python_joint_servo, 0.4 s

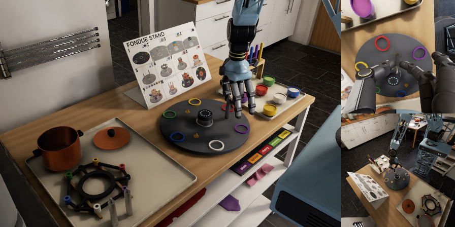R joints 15 38 -15 121 22 24 158, 550 -254 110, 0 -1 -100, -91 42 0, 11, tips 0 -21 175, 30 94 176, 0 13 177, -30 95 176. Torso joints 644. Camera 71 637 727, 55 -61 -57, -74 -67 0
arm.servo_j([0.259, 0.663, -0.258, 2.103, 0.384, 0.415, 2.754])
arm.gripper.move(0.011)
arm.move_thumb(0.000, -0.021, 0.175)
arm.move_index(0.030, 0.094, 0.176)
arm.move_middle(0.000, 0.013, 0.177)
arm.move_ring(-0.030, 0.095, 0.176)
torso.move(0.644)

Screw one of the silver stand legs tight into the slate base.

arm.servo_j([0.300, 0.654, -0.208, 2.107, 0.317, 0.402, 2.497])
arm.gripper.move(0.015)
arm.move_thumb(0.000, -0.023, 0.176)
arm.move_middle(0.000, 0.016, 0.177)
